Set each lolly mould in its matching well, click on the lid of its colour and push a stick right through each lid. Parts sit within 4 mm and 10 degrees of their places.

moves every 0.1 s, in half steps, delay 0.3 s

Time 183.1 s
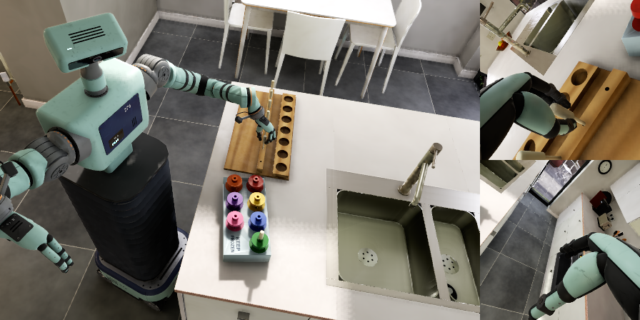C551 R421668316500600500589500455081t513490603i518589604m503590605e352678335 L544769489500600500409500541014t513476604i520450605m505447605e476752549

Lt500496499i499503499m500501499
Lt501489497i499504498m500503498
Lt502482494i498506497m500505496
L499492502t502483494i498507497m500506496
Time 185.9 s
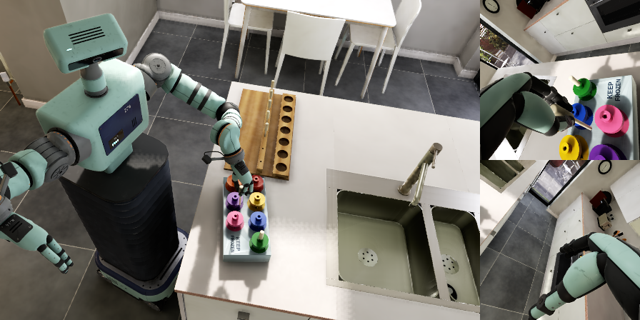C551 R421668316500600500589500455081t513490603i518589604m503590605e352678335 L518741403499600496428502569005t513472604i520456606m506452605e505734486

hold
hold
hold
hold
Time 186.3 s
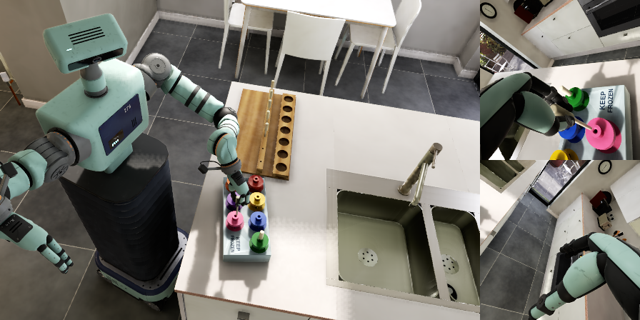C551 R421668316500600500589500455081t513490603i518589604m503590605e352678335 L516744397499600495429503570005t513472604i520456606m506452605e503736482

L499498504
hold
Lt502484494i498507497
hold
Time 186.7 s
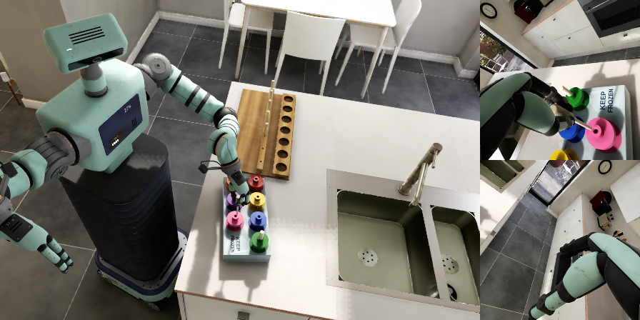C551 R421668316500600500589500455081t513490603i518589604m503590605e352678335 L516744397499600494429503570005t513472604i520456606m506452605e503736483

hold
L498500506499502504500
L496502505498502506500
L498504506497500503500
L499504504
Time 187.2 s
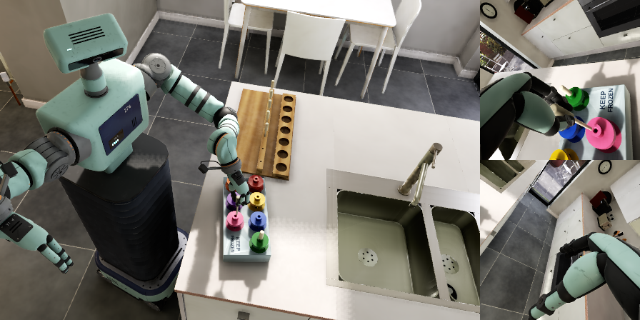C551 R421668316500600500589500455081t513490603i518589604m503590605e352678335 L516744398499600494429503570005t513471604i520455606m506452605e503736483

L499506502
L497510501
L499510504
L499510504
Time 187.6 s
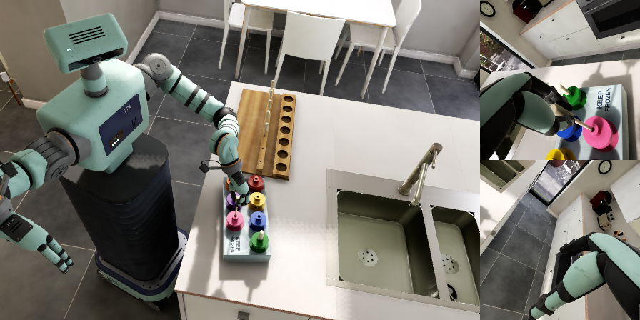C551 R421668316500600500589500455081t513490603i518589604m503590605e352678335 L516746398496600493429503571005t513471604i520455606m506452605e503737484

hold
hold
hold
Lt501488496i499506497m499506497
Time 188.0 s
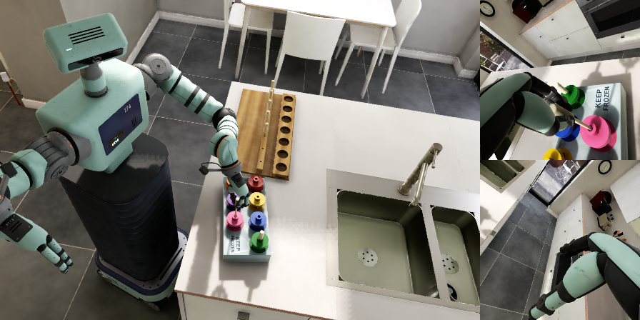C551 R421668316500600500589500455081t513490603i518589604m503590605e352678335 L515748398497600493429503570005t513471604i520455606m506452605e502739484

L499498502t500496499i500502499m500502499
Lt500501500i500499500m500499500
Lt500501500i500499500
L499498504t500502500i500498500m500498500
L499494504t500502500i500498500m500497500
L499482504t500506500i500492500m500494500
L499470504t500509500i499487500m500491500
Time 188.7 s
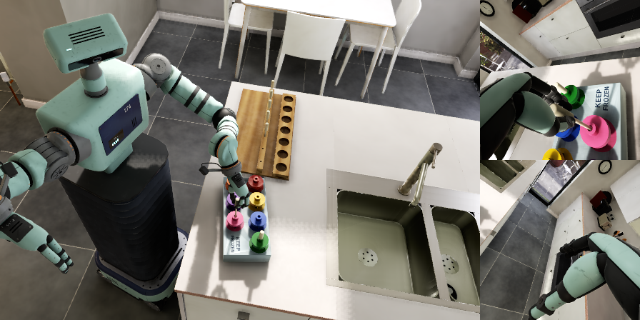C551 R421668316500600500589500455081t513490603i518589604m503590605e352678335 L516748398496600493429503570008t513473604i520454606m505451605e502739484

L499462504t500506500i500489500m500493500
L499458502t500502500i500494500
L503464499503500499500
L508472496505500497500
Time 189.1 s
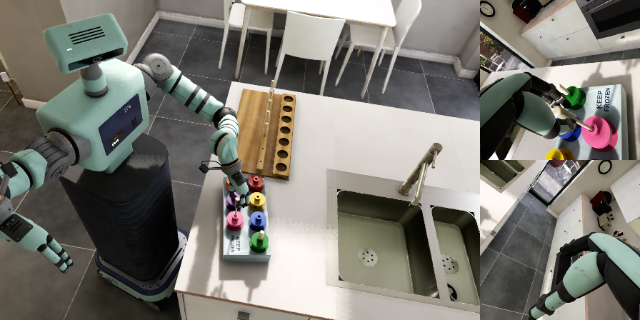C551 R421668316500600500589500455081t513490603i518589604m503590605e352678335 L516745398496600493429503571020t513478604i520447605m505445605e503737484

L511484491507500498500
L515492488508500496500
L514502490506500496500
L510510495504500495500
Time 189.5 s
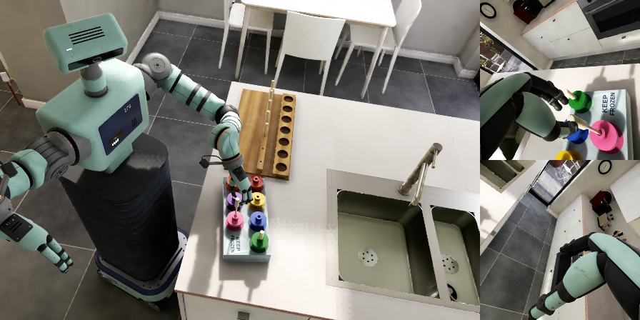C551 R421668316500600500589500455081t513490603i518589604m503590605e352678335 L516738397497600495429502571027t513480604i520441605m506441605e505731481

L504518499
L499526502500500500500
L499538504
L501548503t499502501
